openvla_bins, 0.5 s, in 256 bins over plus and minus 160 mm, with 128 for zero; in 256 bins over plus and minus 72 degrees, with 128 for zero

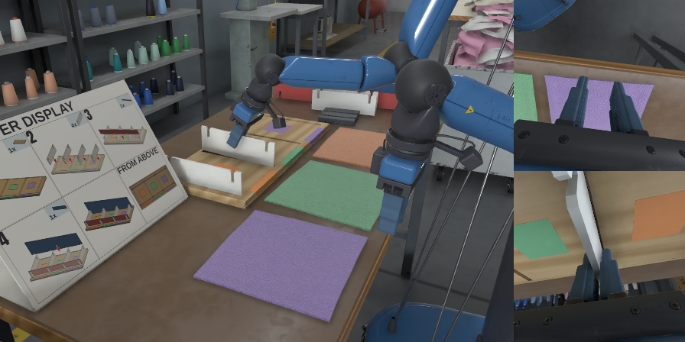R -58 -80 1207, -40 70 58, -47 39 -79, 10. L 217 79 741, -6 88 47, -52 38 -77, 30. Base. Camera 527, -1 -90 -44

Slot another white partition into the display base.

126 138 134 126 129 125 0 128 128 128 128 128 128 82 128 128 128
